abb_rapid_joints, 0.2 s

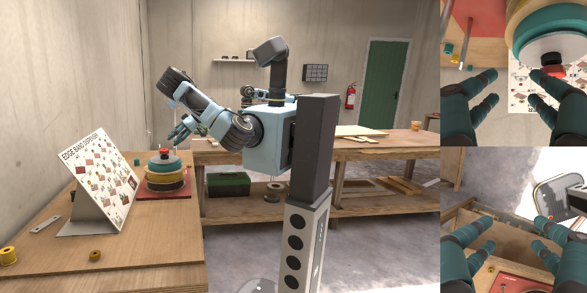R joints 117 78 -99 124 -75 101 68, 371 -303 1024, 0 0 -100, -93 37 0, 50, tips 19 -33 131, 19 33 131, -19 32 131, -19 -33 131. L joints 127 17 -115 111 -97 98 -139, 483 127 1043, 52 53 -67, -72 69 -1, 39, tips 19 28 131, 19 -28 131, -19 -28 131, -19 28 131. Torso joints 655. Base. Camera -389 917 1322, 59 -77 -26, -79 -61 2
T_ROB_R: MoveAbsJ [117.4,78.4,-99.1,124.0,-75.3,101.5,68.3], vmax, fine, tool0;
T_ROB_R: g_MoveTo 50.0;
T_ROB_R: Set_thumb [18.9,-33.3,130.9];
T_ROB_R: Set_index [18.6,32.9,130.8];
T_ROB_R: Set_middle [-18.6,32.2,130.6];
T_ROB_R: Set_ring [-18.6,-32.7,130.6];
T_ROB_L: MoveAbsJ [126.6,16.6,-115.3,110.9,-97.1,98.3,-138.6], vmax, fine, tool0;
T_ROB_L: g_MoveTo 39.1;
T_ROB_L: Set_thumb [18.7,27.7,131.5];
T_ROB_L: Set_index [18.6,-27.5,131.2];
T_ROB_L: Set_middle [-18.6,-28.0,131.1];
T_ROB_L: Set_ring [-18.6,27.7,131.1];
Set_torso [654.9];
Set_base [0.0,0.0,0.0];

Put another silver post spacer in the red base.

T_ROB_R: MoveAbsJ [117.4,78.4,-99.1,124.0,-75.4,101.5,68.3], vmax, fine, tool0;
T_ROB_R: g_MoveTo 49.7;
T_ROB_R: Set_thumb [18.9,-33.4,130.8];
T_ROB_R: Set_index [18.6,32.7,130.8];
T_ROB_R: Set_middle [-18.6,32.5,130.6];
T_ROB_R: Set_ring [-18.6,-32.2,130.6];
T_ROB_L: MoveAbsJ [128.6,25.3,-115.0,104.0,-85.0,103.1,-137.3], vmax, fine, tool0;
T_ROB_L: g_MoveTo 39.5;
T_ROB_L: Set_index [18.6,-27.6,131.2];
T_ROB_L: Set_middle [-18.6,-27.6,131.3];
T_ROB_L: Set_ring [-18.6,27.2,131.3];
